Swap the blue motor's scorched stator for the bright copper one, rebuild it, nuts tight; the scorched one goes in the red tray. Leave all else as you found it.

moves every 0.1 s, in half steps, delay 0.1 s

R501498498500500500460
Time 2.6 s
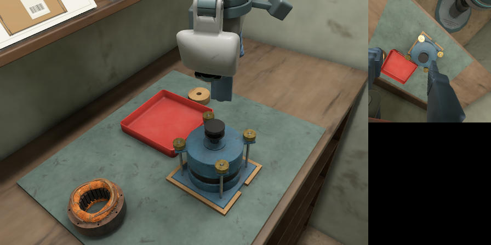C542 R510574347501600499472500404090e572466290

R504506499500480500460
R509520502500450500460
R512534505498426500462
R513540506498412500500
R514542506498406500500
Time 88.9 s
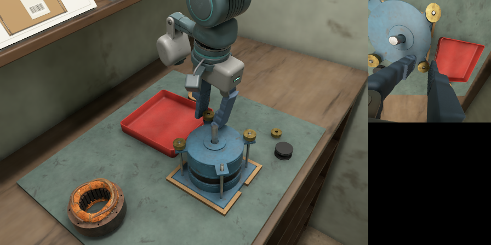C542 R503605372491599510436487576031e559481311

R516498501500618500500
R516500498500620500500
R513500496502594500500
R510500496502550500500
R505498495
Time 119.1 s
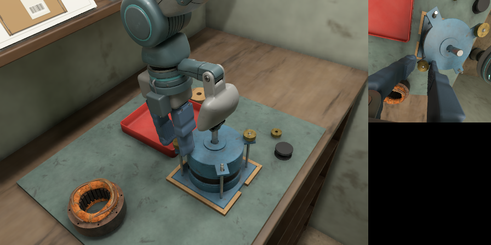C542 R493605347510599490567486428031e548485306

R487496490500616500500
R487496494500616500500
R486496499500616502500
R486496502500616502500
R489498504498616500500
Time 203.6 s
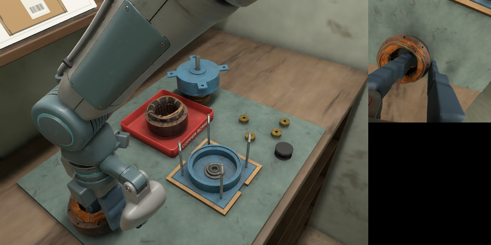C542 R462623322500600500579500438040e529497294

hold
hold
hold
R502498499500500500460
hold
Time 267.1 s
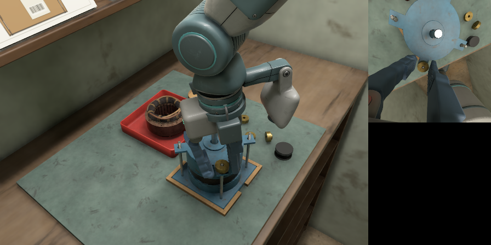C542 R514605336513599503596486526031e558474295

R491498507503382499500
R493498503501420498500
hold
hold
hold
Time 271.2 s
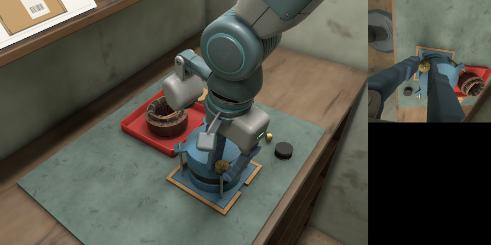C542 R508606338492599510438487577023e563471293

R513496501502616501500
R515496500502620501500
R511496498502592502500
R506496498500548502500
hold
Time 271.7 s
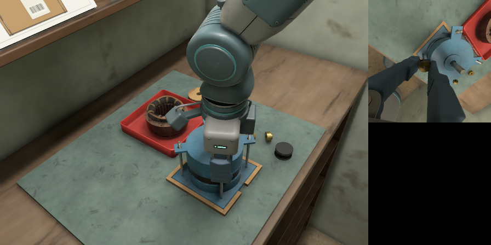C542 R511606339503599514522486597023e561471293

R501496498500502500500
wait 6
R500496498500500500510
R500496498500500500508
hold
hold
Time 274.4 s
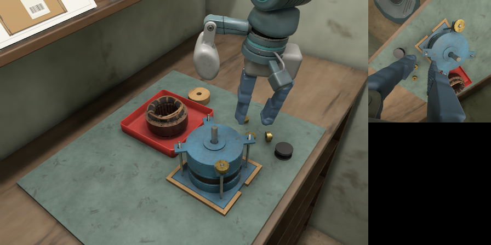C542 R522598360486599500401486499031e573470303

R522522526500396498500
R521532522501394498500
R519536520500394500500
R518538519502396501500
R518538519503398500500
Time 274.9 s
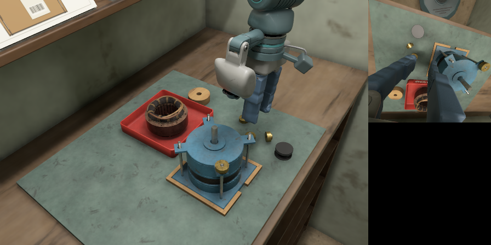C542 R527606367491599488441486421031e571477314

R517540520502398499500
R516542519501398497500
R516546519502404498500
R512550514502432500500
R507552505500464500500
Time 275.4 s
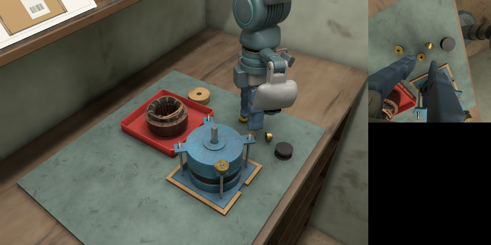C542 R531617373503599486522486403031e566486323

R504536499500486500500
hold
hold
hold
hold
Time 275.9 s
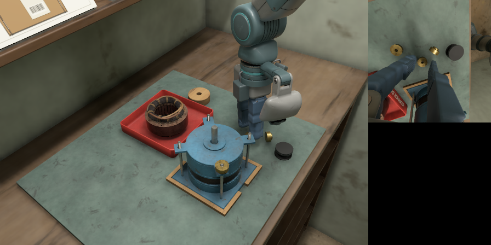C542 R532624373504599487532486406031e563491327

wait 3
R500512500
R499526502
R499530502
R500520500
R501510498
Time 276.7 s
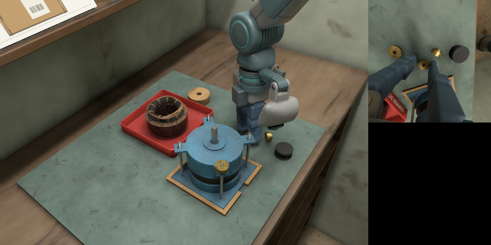C542 R531628374505599486531486406031e562493329

hold
hold
R501498496502500501469
hold
R501498498500500500500
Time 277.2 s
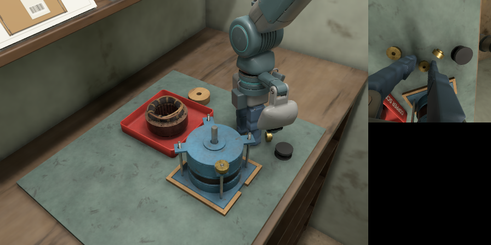C542 R531629374504599487531486406031e562494329

hold
R503498499
hold
hold
hold
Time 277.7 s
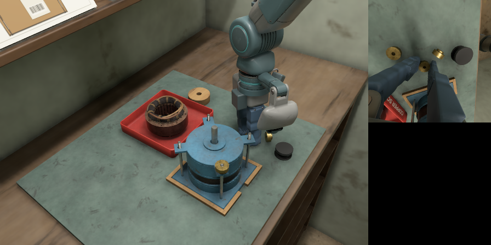C542 R531630374504599487531486406023e562494329

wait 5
R499476497500492500500
R497454497500478500500
R489436494500450500500
R484432491500424500500
R481430493501408498500
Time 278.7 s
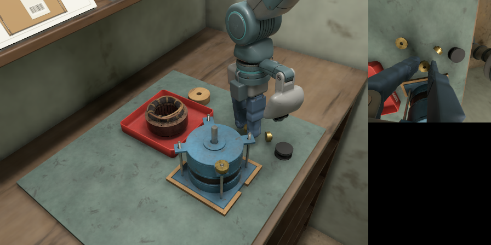C542 R530621373507599488553486416023e562490326

R480428493501406498500
R480428494501406499500
R478428493500406500500
R479432492500406500500
R475438492500406500500
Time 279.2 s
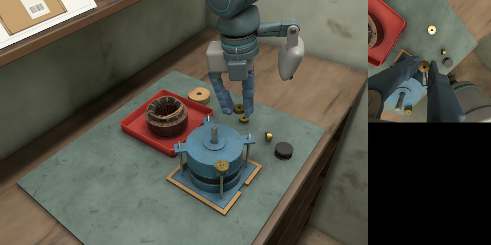C542 R525603372513599498598486483023e562482316

R461466488500408500500
R445494484500410500500
R442512484502418499500
R452510485502434501500
R474506489502462501500
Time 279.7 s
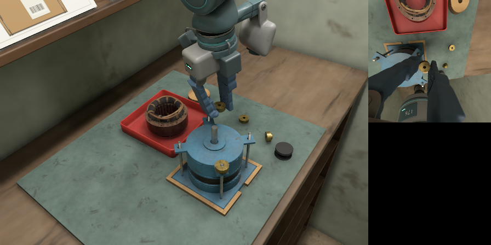C542 R513599370512599508582485556023e559480309

R494500495499486502500
hold
hold
hold
hold
hold
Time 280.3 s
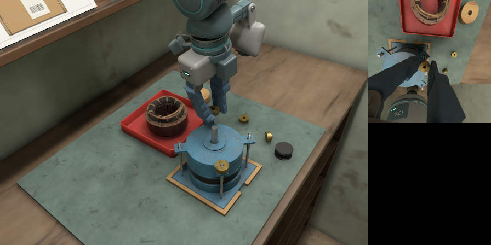C542 R511600369511599509575486564023e558480309

hold
R492500506
R484502513
R485506511
R495506503
R503508497502500501500
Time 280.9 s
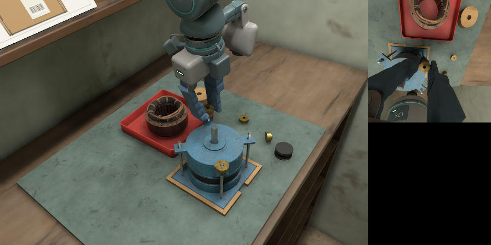C542 R508601371511599508575486564023e556482310

R503506497
R501504496
hold
hold
R501496498
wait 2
R501502498
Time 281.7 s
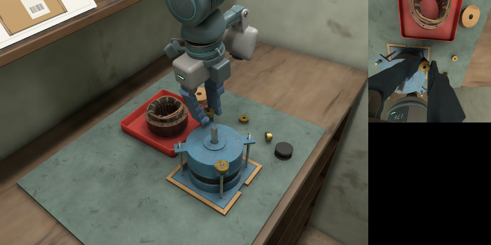C542 R508603371510599509575486564023e555483311

R501508498
R501510498
R503506497500504500500
R502502494500524500500
R504500493500548500500
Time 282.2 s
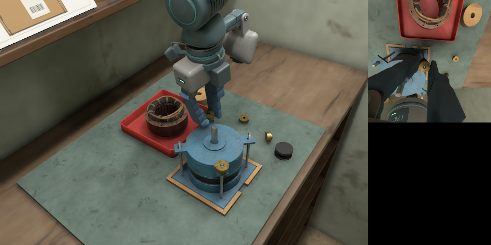C542 R508605371511599509577486563023e555484311

R506500489500580500500
R506500487500604500500
R502500486500618500500
R501500484500620502500
R498500486500620502500
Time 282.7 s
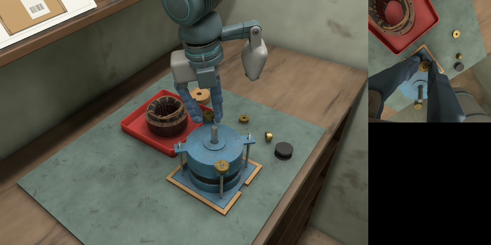C542 R509605369514599499598486489023e554486313

R495500487498620502500
R492500488498620501500
R490500490498620501500
R490500494499620501500
R489500496499620502500
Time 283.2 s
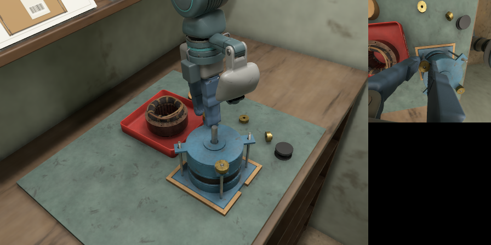C542 R507605366506599488540486409023e555487316

R488500498499620502500
R488500501500620502500
R490500503498620502500
R491500505499622503500
R493500508499622503500
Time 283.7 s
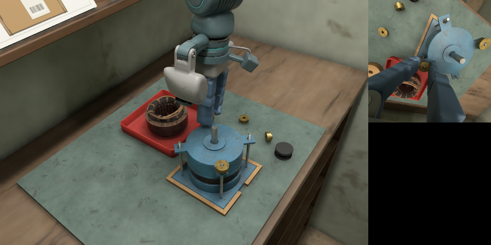C542 R504605366492599489442487420023e558485316

R495500510499620501500
R498500510499618502500
R500498511498618504500
R502498511499620504500
R506498510500620504500
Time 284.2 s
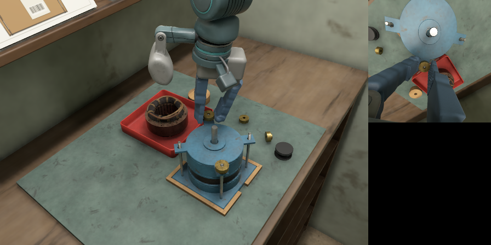C542 R502605369487599501401487510023e559482313

R508498508501618504500
R510498508502618504500
R512498506501620504500
R513498504500620503500
R513498501501620503500
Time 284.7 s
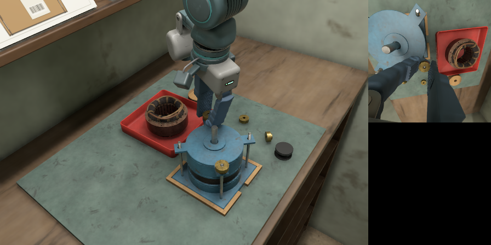C542 R504605372495599512460487591023e559481311

R513498498502612501500
R508498497502572500500
R504498498502530500500
hold
hold
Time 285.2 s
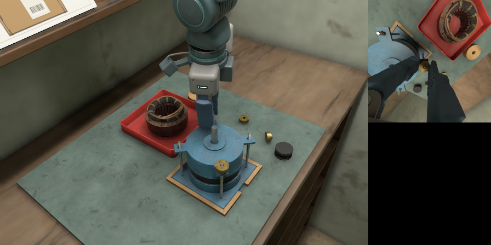C542 R507605372503599513522486597023e557482310

R501500498502500500510
R501500498502500500508
hold
hold
R501496496500494500500
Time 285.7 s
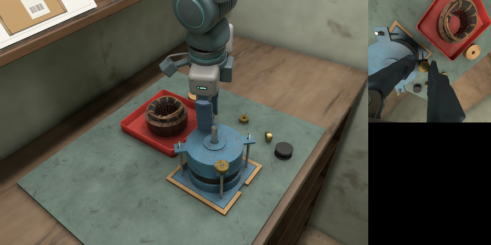C542 R507605372503599514522486597031e556482310

R498496499500468500500
R494494501500438500500
R490494499500410500500
R488496496500392500500
R487496494502384500500
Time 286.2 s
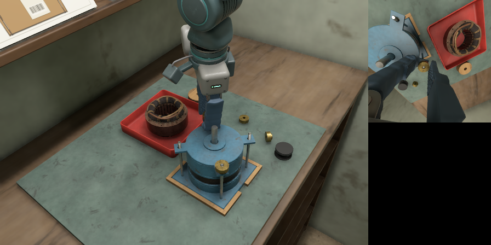C542 R505605373497599513475486596031e557481310

R489496490502382501500
R490496486500382500500
R493498485500382500500
R496498483500382500500
R501498482500382500500
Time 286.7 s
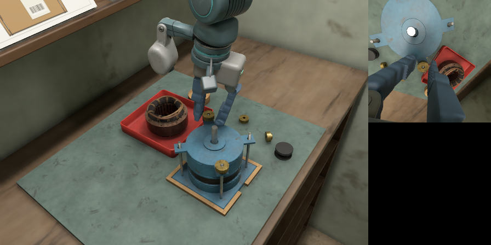C542 R502605370487599504405486528031e559481312

R503496481500382500500
R506498482500382500500
R510498484500384498500
R511498485501384498500
R514498488501382498500
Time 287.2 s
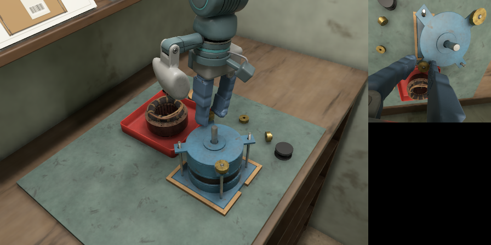C542 R503605366490599491427486433031e559483314

R516498491500382500500
R517498493500382500500
R516496497500384500500
R516498498502384498500
R516498504502382498500
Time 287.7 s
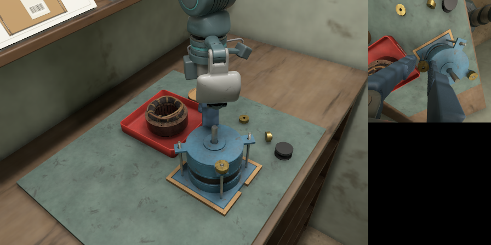C542 R507605365502599486520486403031e557486316

R515498505501382498500
R513498510501384498500
R509498511501384498500
R506496511502382499500
R503496512502382499500
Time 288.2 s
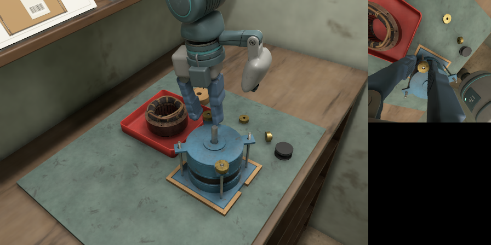C542 R509605368513599495594486468031e554486315

R503496512502384500500
R498498512502384500500
R494498509502390498500
R493498506501428498500
hold
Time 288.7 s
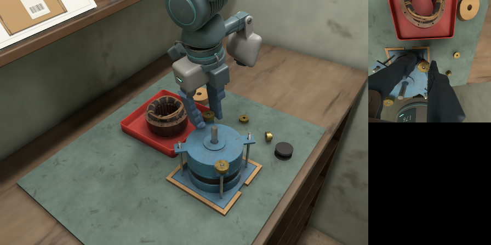C542 R509605371511599509578486561031e555484312

hold
R503498497502500501500
hold
hold
R500496497
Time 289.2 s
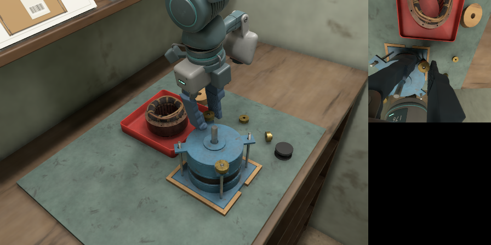C542 R509605371511599510575486565031e555484311

hold
hold
R500496497
hold
hold
R500496497500500500469
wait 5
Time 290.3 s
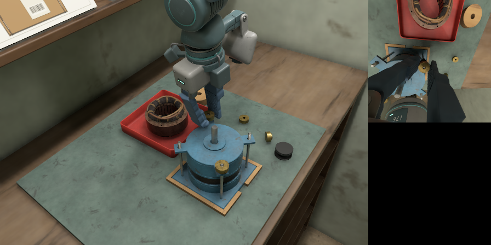C542 R508605371511599509575486565024e555484311

R501496496500514500500
R504496493499536502500
R503496490499564502500
R505496486499594502500
R504496484500612500500
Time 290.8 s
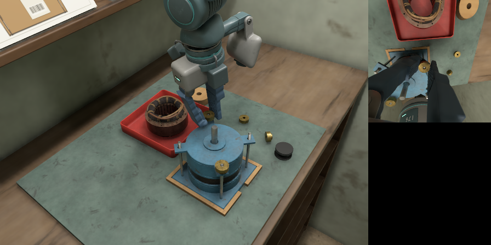C542 R509605371512599506588486546023e554485312

R501496484500618500500
R497496484500618500500
R496496482500620502500
R493496485499620503500
R490496487498620501500
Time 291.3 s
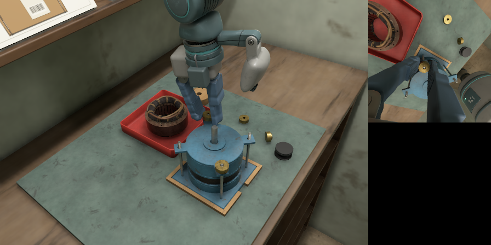C542 R509605367512599494585486450023e554487315

R488496490499618501500
R487496491499618502500
R487496495499618502500
R486496497498618502500
R486496500498618502500
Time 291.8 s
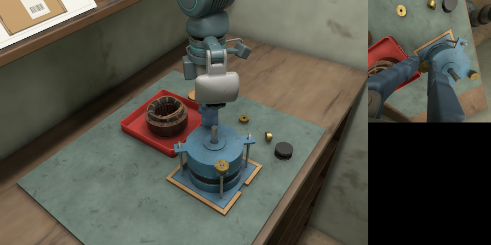C542 R506605366500599487499487401023e556486316

R486496503498620502500
R490496507499620503500
R492496509500618503500
R494496510500618503500
R496494511500618504500
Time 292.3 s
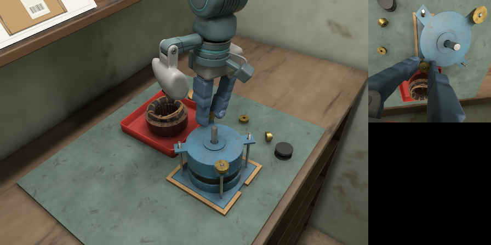C542 R503605367489599493414487451023e559483314

R498494512501618504500
R501494512502618504500
R505494511500620504500
R508494510501620504500
R510494508501618502500
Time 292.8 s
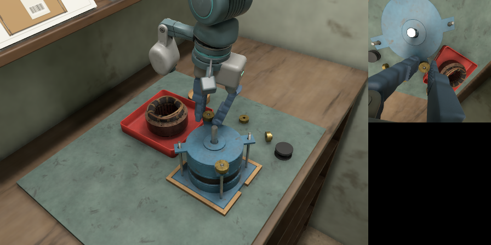C542 R503605371489599506414487550023e559481312

R511496506501618501500
R513496502502618501500
R513496499502620501500
R511496498502594500500
R506494498502550500500
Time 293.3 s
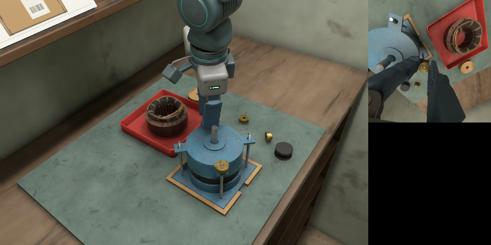C542 R506605372500599513500487599023e557482310

hold
hold
hold
R501494498502500500510
R501494498502500500507
hold
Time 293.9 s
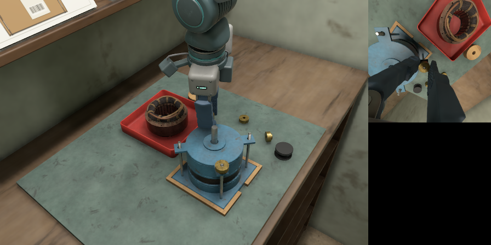C542 R506605372503599513522486597023e556482310

hold
R500498498500482500500
R496496499500452500500
R492496500500422500500
R490496497500400500500
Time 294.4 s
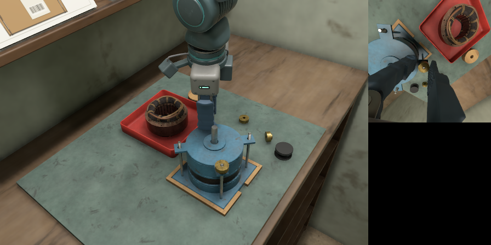C542 R506605373501599514508486599031e557482310

R488498495500388500500
R488496491502384501500
R490496488502382501500
R492496484500382500500
R495498485500382500500
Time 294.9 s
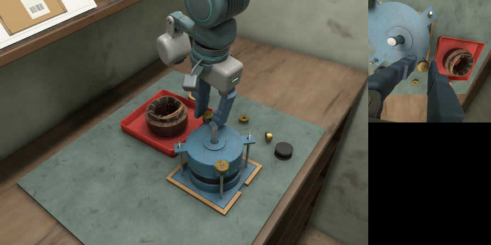C542 R503605371489599509424486564031e559481311

R498498483500382500500
R501498483500382500500
R504498482500382500500
R508498483500382500500
R510496484501382498500
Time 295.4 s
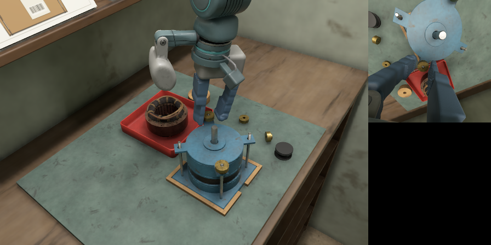C542 R502605368487599495407486467031e559483314

R514498485501382498500
R514498488501384499500
R517498493500384500500
R515496495500382500500
R518498498500382498500
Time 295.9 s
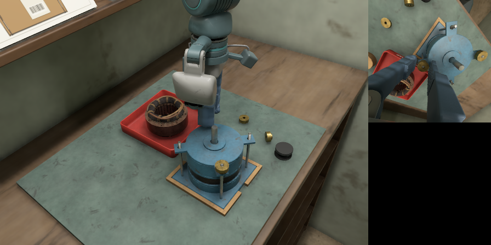C542 R505605365497599487480486403031e557485316

R516498500502382498500
R516498503502384498500
R515498506501384498500
R513498509501384498500
R508498512500382500500
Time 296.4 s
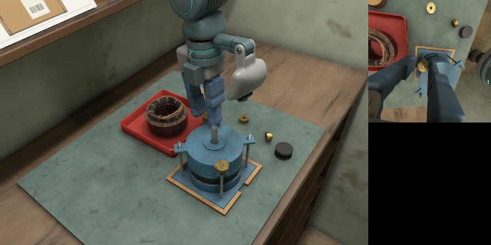C542 R509605366510599491573486433031e555486315

R504496511502382499500
R502496512502384499500
R498496512502384500500
R495498512502384498500
R493498508502408499500
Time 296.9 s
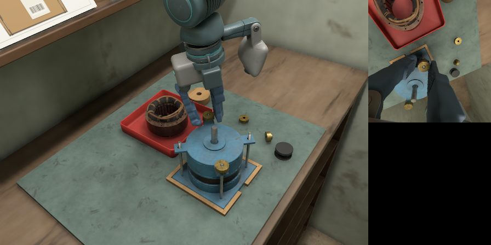C542 R509605370513599504595486528031e554485313

R496498503500450500500
hold
hold
hold
R501496496500502500469
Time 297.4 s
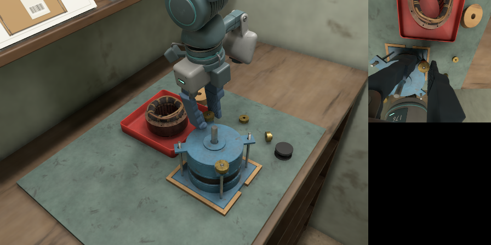C542 R508605372510599509575486565031e555484312

hold
hold
hold
R503496497502504501500
R502498494502522501500
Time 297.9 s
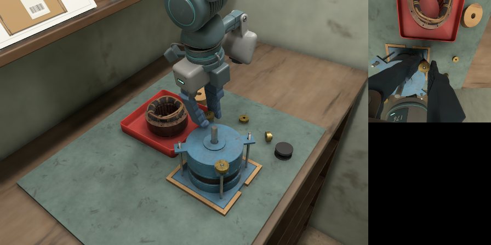C542 R508605371511599509575486564024e555484312

R505498491500548500500
R505498486500580500500
R505498484499604502500
R503498482499616502500
R501498482498620502500
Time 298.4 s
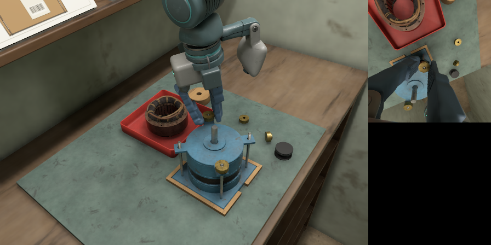C542 R509605370514599502599486509024e554485313

R498498482498620500500
R494498483498618500500
R493498486498618501500
R490498487498618501500
R488498489499618502500
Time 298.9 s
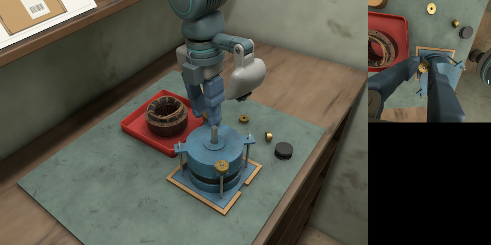C542 R508605366508599489557486419023e555487316

R488498493499618502500
R487498496499620502500
R486498499500620502500
R488498501500618502500
R489498504499618503500
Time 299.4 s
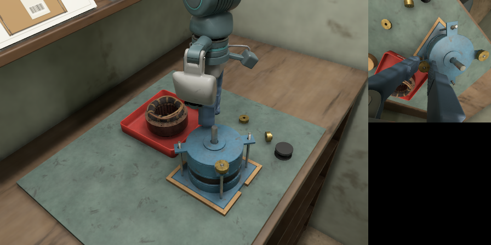C542 R504605366494599488459487410023e557485316

R491498508498618501500
R493498510499618501500
R495496511499618502500
R499496513501618503500
R502496513501618504500
